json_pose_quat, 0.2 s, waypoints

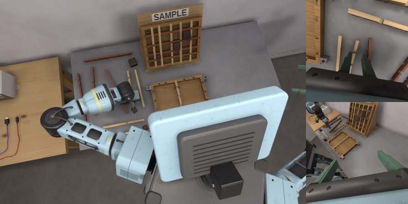R 531 -314 350, 5 82 -58, 100 -9 -3, 110. L 239 397 92, -1 -1 -100, -52 85 0, 27. Base. Camera 59 201 1113, 21 7 -98, 32 -95 0
{"right": {"position": [0.531, -0.314, 0.350], "rotation": [0.321, -0.660, -0.594, -0.330], "gripper": 0.110}, "left": {"position": [0.239, 0.397, 0.092], "rotation": [0.004, 0.269, -0.963, 0.003], "gripper": 0.027}, "base": [0.000, 0.000, 0.000]}

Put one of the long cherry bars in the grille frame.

{"left": {"position": [0.226, 0.453, 0.092], "rotation": [0.004, 0.271, -0.962, 0.000]}}
